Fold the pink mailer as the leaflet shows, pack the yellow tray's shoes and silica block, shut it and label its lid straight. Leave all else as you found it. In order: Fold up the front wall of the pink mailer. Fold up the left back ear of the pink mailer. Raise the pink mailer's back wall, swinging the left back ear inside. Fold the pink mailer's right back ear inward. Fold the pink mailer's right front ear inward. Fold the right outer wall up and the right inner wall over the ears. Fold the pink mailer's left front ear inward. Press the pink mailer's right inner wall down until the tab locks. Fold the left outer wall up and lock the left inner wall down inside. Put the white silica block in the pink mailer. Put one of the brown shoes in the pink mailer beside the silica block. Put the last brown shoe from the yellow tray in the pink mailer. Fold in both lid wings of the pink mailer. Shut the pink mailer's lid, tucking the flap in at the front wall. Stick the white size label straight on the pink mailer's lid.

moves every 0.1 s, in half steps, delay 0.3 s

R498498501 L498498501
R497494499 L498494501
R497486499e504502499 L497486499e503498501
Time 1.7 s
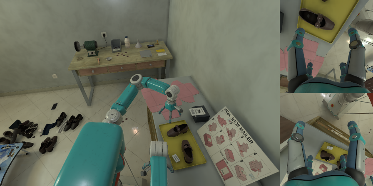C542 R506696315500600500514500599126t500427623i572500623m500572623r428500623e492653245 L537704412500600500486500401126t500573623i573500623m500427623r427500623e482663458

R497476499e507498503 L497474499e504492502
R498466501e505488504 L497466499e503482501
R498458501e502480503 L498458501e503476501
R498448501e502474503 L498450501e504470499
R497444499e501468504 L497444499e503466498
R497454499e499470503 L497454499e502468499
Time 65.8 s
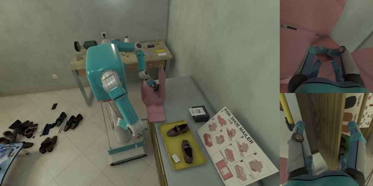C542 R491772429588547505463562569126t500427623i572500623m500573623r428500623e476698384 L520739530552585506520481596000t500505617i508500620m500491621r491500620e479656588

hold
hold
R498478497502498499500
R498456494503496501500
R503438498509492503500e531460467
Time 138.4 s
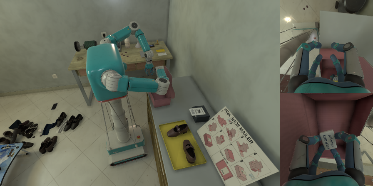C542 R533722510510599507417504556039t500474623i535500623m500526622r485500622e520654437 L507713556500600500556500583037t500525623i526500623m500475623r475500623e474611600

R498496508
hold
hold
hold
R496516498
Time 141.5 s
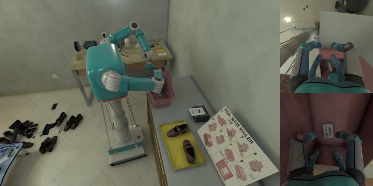C542 R531730517511599508417505556077t500455623i544500623m500545624r455500623e516660445 L506713556500600500556500583037t500525623i526500623m500475623r475500623e474611600

R509494394497504499500
R508496392496504498500
R506498393494504499500e507484402
R506496393496504501500e502480405
R508498392497504499500e495482405
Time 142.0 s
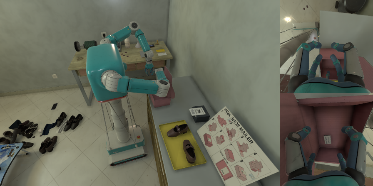C542 R533725495512599505419507558101t500442623i557500623m500557623r443500623e522655422 L507713556500600500556500583037t500525623i526500623m500475623r475500623e474611600

R508498392497504499500
R509496394496504498500
R511498394494506499500
R514500395
R516502394497504499500
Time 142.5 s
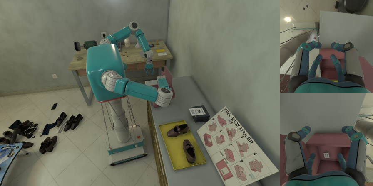C542 R535724466513599501421510561101t500442623i557500623m500557623r443500623e520650397 L507713556500600500556500583037t500525623i526500623m500475623r475500623e473612600

R521502395496504498500
R524502395496504498500
R528502397496504498500
R530504396496506498500
R530504396497506499500
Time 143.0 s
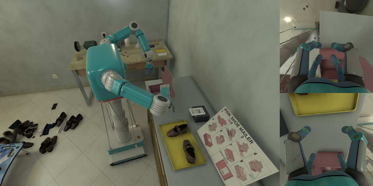C542 R540725437514599498424513564101t500442623i557500623m500557623r443500623e511644376 L506713556500600500556500583037t500525623i526500623m500475623r475500623e473612600

R530504396497504499500e467476462
R530504396496504498500e472476468
R528506397496504498500
R528506397496504498500
R530502396496504498500
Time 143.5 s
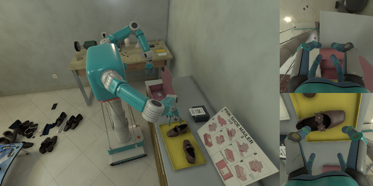C542 R548727409515599494427515567102t500442623i557500623m500557623r443500623e502637364 L507713556500600500556500583037t500525623i526500623m500475623r475500623e474611600

R528504397496504498500
R531504398496504498500
R530504396496506498500
R530504396
R527504400497504499500
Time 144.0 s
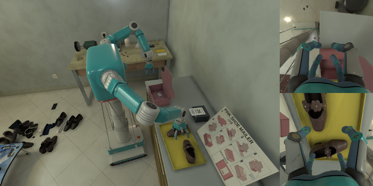C542 R556729381516598490430519569102t500442623i557500623m500557623r443500623e495635358 L506713556500600500556500583037t500525623i526500623m500475623r475500623e473611600

R526504406494504499500
R521504424
R516502444497502499500
R507498471499502498500
hold
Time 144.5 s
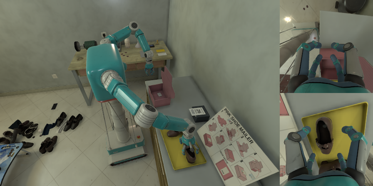C542 R564730354516598486432521571102t500442623i557500623m500557623r443500623e494638357 L507713556500600500556500583037t500525623i526500623m500475623r475500623e473611600

hold
R497498499
R499502498
R502516496500498500500e511508509
R505532497500494500500
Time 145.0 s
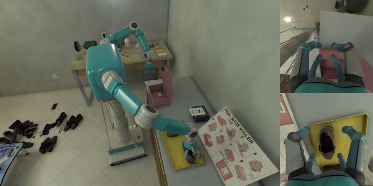C542 R564730352517598486433522571102t500442623i557500623m500557623r443500623e494639358 L506713556500600500556500583037t500525623i526500623m500475623r475500623e473611600

R508542494500494500500
R506546494500494500500
R506538494
R504530495
R503514498
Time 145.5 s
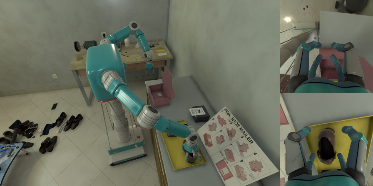C542 R566739351517598487430522568102t500442623i557500623m500557623r443500623e498646361 L507713556500600500556500583037t500525623i526500623m500475623r475500623e473611600

hold
hold
R497498499
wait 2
Rt500506500i495500500m500496500r505500500
hold
